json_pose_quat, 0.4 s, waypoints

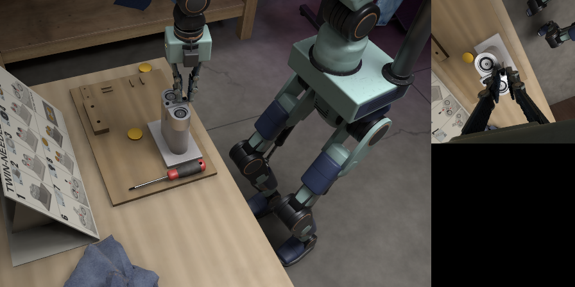R 480 -61 992, 0 1 -100, -93 37 1, 15. Camera 959 657 1851, -41 -49 -77, -83 55 9
{"arm": {"position": [0.480, -0.061, 0.992], "rotation": [0.002, -0.559, 0.829, 0.005], "gripper": 0.015}}

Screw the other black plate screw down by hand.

{"arm": {"position": [0.481, -0.061, 0.992], "rotation": [0.004, -0.872, 0.489, 0.003]}}
